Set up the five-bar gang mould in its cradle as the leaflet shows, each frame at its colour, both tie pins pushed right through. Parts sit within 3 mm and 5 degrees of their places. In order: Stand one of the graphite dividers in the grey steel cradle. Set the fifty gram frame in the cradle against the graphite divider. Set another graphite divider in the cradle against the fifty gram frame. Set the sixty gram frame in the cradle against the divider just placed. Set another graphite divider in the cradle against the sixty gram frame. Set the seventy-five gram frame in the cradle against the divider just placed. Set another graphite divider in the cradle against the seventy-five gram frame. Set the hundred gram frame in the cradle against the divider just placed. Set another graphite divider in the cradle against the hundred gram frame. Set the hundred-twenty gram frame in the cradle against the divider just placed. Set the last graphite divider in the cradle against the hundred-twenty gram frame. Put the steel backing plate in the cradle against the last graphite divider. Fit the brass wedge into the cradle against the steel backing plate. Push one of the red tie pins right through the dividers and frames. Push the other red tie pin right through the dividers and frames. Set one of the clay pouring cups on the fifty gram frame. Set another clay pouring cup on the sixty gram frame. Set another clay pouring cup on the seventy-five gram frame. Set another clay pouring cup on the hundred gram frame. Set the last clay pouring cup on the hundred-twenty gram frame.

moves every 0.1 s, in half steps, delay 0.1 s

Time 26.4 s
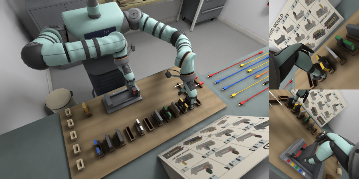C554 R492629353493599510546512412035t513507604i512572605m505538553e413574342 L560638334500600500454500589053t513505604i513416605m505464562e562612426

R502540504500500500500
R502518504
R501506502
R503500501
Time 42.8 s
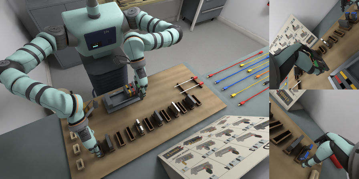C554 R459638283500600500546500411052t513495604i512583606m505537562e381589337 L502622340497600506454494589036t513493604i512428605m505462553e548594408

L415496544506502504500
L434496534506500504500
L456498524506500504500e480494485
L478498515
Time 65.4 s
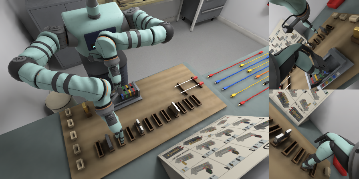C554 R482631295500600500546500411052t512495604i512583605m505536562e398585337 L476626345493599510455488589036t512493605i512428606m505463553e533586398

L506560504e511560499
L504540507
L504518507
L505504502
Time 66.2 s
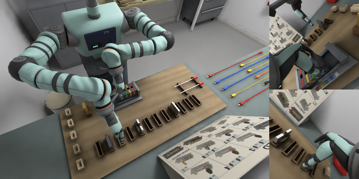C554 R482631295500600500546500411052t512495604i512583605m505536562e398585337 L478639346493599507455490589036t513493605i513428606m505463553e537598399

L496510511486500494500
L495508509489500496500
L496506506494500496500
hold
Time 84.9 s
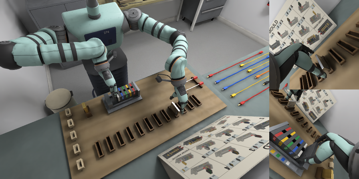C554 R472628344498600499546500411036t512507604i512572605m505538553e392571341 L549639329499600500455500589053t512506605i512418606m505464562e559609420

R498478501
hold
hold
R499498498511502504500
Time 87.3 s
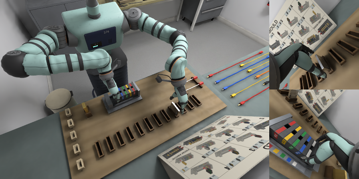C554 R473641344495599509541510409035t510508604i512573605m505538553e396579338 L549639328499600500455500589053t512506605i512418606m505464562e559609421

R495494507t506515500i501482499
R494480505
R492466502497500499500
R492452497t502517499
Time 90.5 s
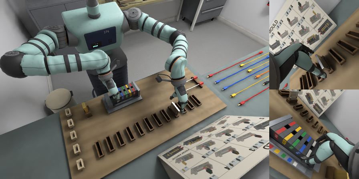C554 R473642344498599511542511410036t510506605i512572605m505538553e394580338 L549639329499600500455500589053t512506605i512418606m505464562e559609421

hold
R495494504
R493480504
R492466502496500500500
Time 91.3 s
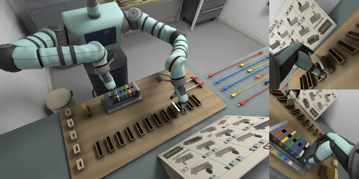C554 R472630344499600506543506410036t513506605i512572605m505538553e391574339 L549639329499600500455500589053t512506605i512418606m505464562e559609421

R496458502486496498500
R499476503
R499492503497498499500
hold
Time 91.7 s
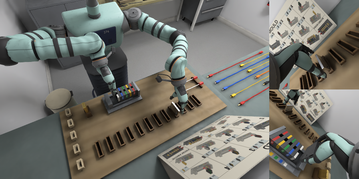C554 R472623343500600499545499411036t513506605i512572605m505538553e390569342 L549639329499600500455500589053t512506605i512418606m505464562e559609421

hold
R498528501
R500558500501498497500
R503566501
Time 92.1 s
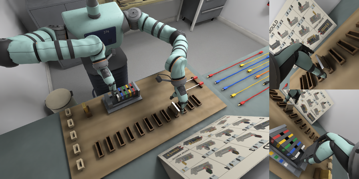C554 R472628343501600499546498411036t513506605i512572605m505538553e390570341 L549639329499600500455500589053t512506605i512418606m505464562e559609421

R502560504e512548483
R502540504e513534489
R504520505t500518498
R505506502
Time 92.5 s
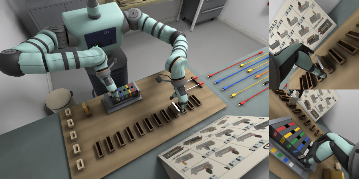C554 R473639343502600499546498411036t513506605i512572605m505538553e392578338 L549639328499600500455500589053t512506605i512418606m505464562e559609421

R504502500
R504502503495500498500
R501506506491500495500
R497508508488500493500
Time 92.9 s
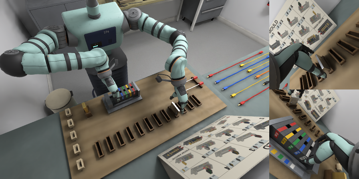C554 R474640343502600497546497411036t512506605i512572605m505538553e394579338 L549639329499600500455500589053t512506605i512418606m505464562e559609421

R495510509488500493500
R495510507491500495500
R496508506494500496500
hold
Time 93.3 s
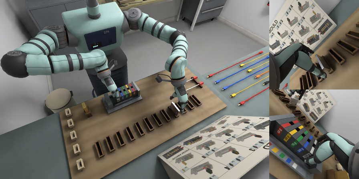C554 R473643344507599489546487412036t512506605i512571605m505538553e395580338 L549639329499600500455500589053t512506605i512418606m505464562e559609421

hold
hold
Rt501509500i501492500 L498512501t500495500i500502500
R496498502t500501500i500500501 L496526502499500498500t500489500i500508500
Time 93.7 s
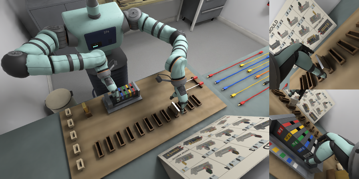C554 R473643345508599488546486412036t512506604i512572605m505538553e395580338 L549639329499600500455500589052t512506605i512418606m505464562e559609421

Rt500499500i500501500 L496530502t500489500i500508499
R499496503t500498500i500501500 L498524501501498497500t500490500
R499494503t500498500i500501500 L498514501t500492500i500505499
R498490501t500497500i500502500 Lt500499500i501500500
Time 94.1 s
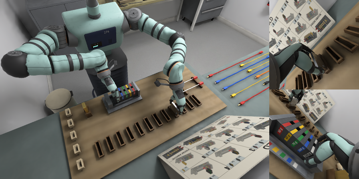C554 R473643345508599488546486412040t512504604i512574605m505538553e395580338 L549646328501600500454500589037t512495605i512426605m505464562e559612421

R498474501t500492500i500509500m500499504 Lt501492500i501508501m500500498
R496452502t500492500i500510500m500498506 Lt501485499i501516500m500500497
R487430495501500502500i501507500m500499507 Lt501482498i501518499
R471420487504500505500t501497500m500500506 Lt501482498i501518498m500500497
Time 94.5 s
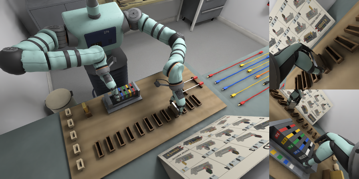C554 R472636344508599488546486412051t512496605i512584605m505536557e394576339 L549646328501600500454500589035t513493605i513428606m505464560e559612421

R447432473507500505500 Lt501482498m500500497
R423452462509502505500
R409468455509502505500m500500501 Lm500500497
R407476454510502506500m500500501
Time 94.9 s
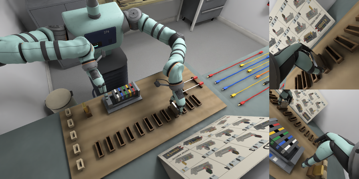C554 R459623338504600494546493411054t513494605i513584605m505537561e377571343 L549646328501600500454500589035t513493605i512428606m505464557e559612421

R408480454510502506500
R411478454507500505500 Lm500500498
R413478458
R420480463
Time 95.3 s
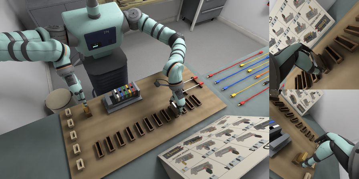C554 R439619327501600500546500411054t513494605i513584605m505537562e355572351 L548646328501600500454500589035t513493605i512428606m505464555e559612421

R439484472501502502500
R460490482 L499494503m500499499
R480494492 L501480502
L501460502
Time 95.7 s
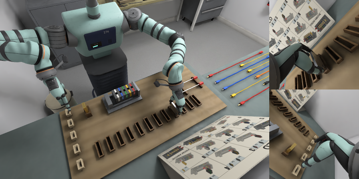C554 R427617322500600501545501411054t513494605i513584605m505537562e344574359 L548646328501600500454500589035t513493605i512428606m505463553e558612421

R499496503 L497432504
L492410506
L467412510
L437426513501500502500
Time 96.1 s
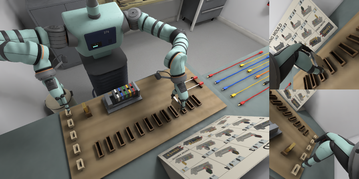C554 R427617321500600501545501411054t513494605i513584605m505537562e343574360 L547631329501600500454500589035t513493605i512428606m505463553e558606419

L414454515504500503500
L401476517
L400488518504500503500
L399492521505500502500
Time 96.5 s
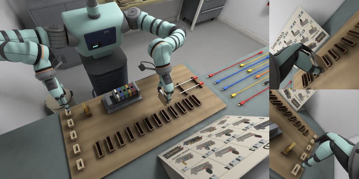C554 R427617321500600501545501411054t513494605i513584605m505537562e343574360 L527623332500600502454498589035t513493605i512428606m505463553e555599415

L399494521505502502500
L398494519504502503500
L398494519504500505500
L399492521
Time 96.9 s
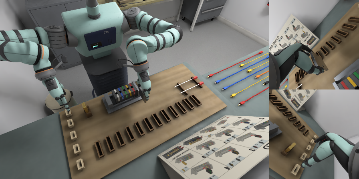C554 R427617321500600501545501411054t513494605i513584605m505537562e343574360 L508623335499600505455495589035t513493605i512428606m505463553e548594408

L399492521504500503500e446480462
L399492521504500503500e442482464
L404494518504500503500
L413492518504500503500
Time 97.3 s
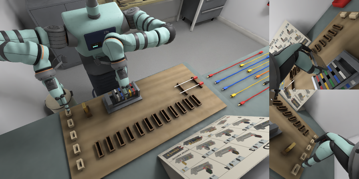C554 R427617321500600501545501411054t513494605i513584605m505537562e343574360 L482622339497600508454492589035t513493605i512428606m505463553e536588400

L434494515504500505500
L456494510
L481494507
L495494504501500502500
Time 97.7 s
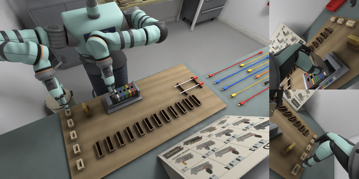C554 R427617321500600501545501411054t513494605i513584605m505537562e343574360 L469622341495599510454489588035t513493605i512428606m505463553e526584395

hold
hold
L502496504
hold
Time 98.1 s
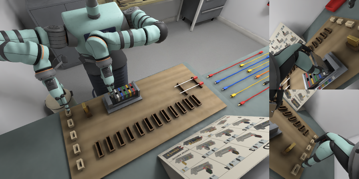C554 R427617321500600501545501411054t513494605i513584605m505537562e343574360 L469622341494599511454488588035t513493605i512428606m505463553e525583395

R502496504
hold
R504496503
R502496504
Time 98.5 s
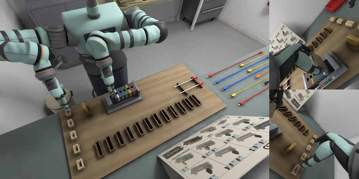C554 R427617321500600501545501411054t513494605i513584605m505537562e343574360 L469622342494599511454488588035t513493605i512428606m505463553e526583395

hold
hold
L502528504499502503500
L503560505496504506500e519560497
L505568506e516566497
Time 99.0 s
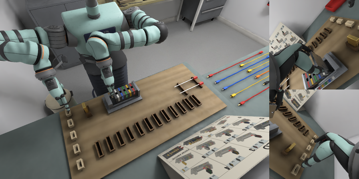C554 R427617321500600500545500411054t513494605i513584605m505537562e343574360 L469624342494599511455488588035t513493605i512428606m505463553e526586395

L507560505e508554498
L505540506
L504518507
R500496504 L506506504
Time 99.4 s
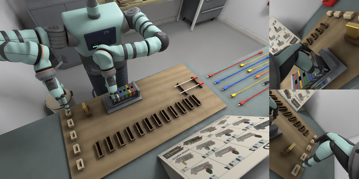C554 R427617321500600501545501411054t513494605i513584605m505537562e343574360 L470637342492599510456488589035t513493605i512428606m505463553e529596395

L507500501
L506500504496500497500
L506504508491500495500
L501508511488500495500
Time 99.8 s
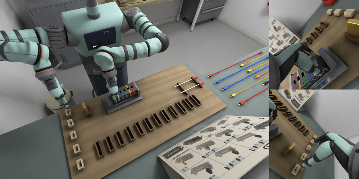C554 R427617321500600501545501411054t513494605i513584605m505537562e343574359 L471639342493599509456489589035t515493605i512428606m505463553e530598395

L498510510486500494500t497481498
L497508508488500495500
L496504506
L498502505497500499500
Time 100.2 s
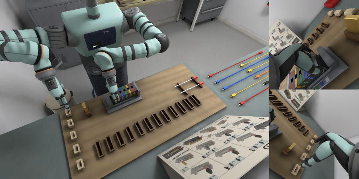C554 R427617321500600501545501411054t513494605i513584605m505537562e344574359 L471642343497600500456499590035t514493605i512428605m505463553e530599395

hold
hold
hold
Rt500503500i500499500 Lt500486499i501514499
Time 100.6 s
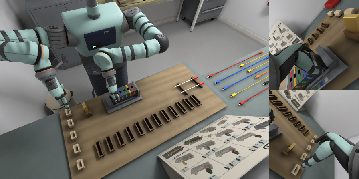C554 R427617321500600501545501411054t513494605i513584605m505537562e343574359 L470643343498600499456500590035t512493605i512428605m505463553e530599395

Rt500508500i500493500 Lt500495500i500505500
Rt500512500i500490500 L502494504t500501500i500499500
Rt500510500i500490500 Lt500501500i500499500
Rt500502500i500499500 L501492502t500502500i500498500
Rt500509500i500492500m500500498 L499488503t500502500i500498500
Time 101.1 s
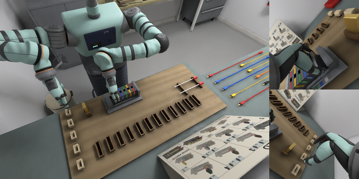C554 R427617321500600501545501411038t513505605i513575606m505537562e343574359 L470643344497600499456500590038t512495605i512426605m505463553e530599395

Rt500502500i500498500m499500500 L500472504t500506500i500494500m500500501
Rt500505500i500496500m500499500 L504454505t500510500i500491500m500501505
Rt500498500i500501500m500500501 L528440511m500501506
Rt500503500i500496500 L554438520t501505500m500501506
